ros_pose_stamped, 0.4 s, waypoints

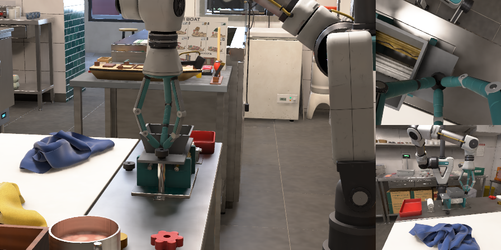R 423 143 968, 0 0 -100, -2 100 0, 10, tips 0 -12 199, 10 6 199, -10 6 199. Base. Camera 83 1391 1309, 22 -95 -23, -97 -23 2
pose: {position: {x: 0.4234, y: 0.1435, z: 0.9683}, orientation: {x: -0.011, y: 1.000, z: -0.001, w: 0.002}}
gripper: {position: 0.0102}
thumb: {thumb_x: 0.0000, thumb_y: -0.0119, thumb_z: 0.1994}
index: {index_x: 0.0099, index_y: 0.0057, index_z: 0.1993}
middle: {middle_x: -0.0097, middle_y: 0.0056, middle_z: 0.1993}
base: {forward: 0.0000, left: 0.0000, turn_left: 0.000}

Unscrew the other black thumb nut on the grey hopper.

pose: {position: {x: 0.4236, y: 0.1434, z: 0.9578}, orientation: {x: -0.012, y: 1.000, z: 0.000, w: 0.002}}
gripper: {position: 0.0106}
thumb: {thumb_x: 0.0000, thumb_y: -0.0121, thumb_z: 0.1999}
index: {index_x: 0.0104, index_y: 0.0058, index_z: 0.1997}
middle: {middle_x: -0.0097, middle_y: 0.0055, middle_z: 0.1994}
base: {forward: 0.0001, left: 0.0000, turn_left: 0.000}
